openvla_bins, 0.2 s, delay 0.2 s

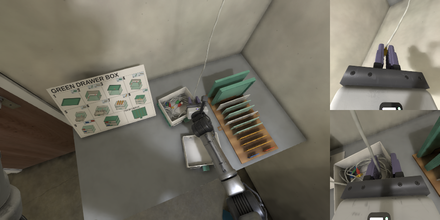R 148 -49 791, -11 -73 67, 99 -10 5, 29. L 148 -352 122, 45 -3 89, -87 -27 42, 10. Base. Head 17 66. Camera 802, 0 -41 -91

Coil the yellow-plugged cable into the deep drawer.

131 130 101 128 128 128 224 128 128 128 128 128 128 0 128 128 128 128 128
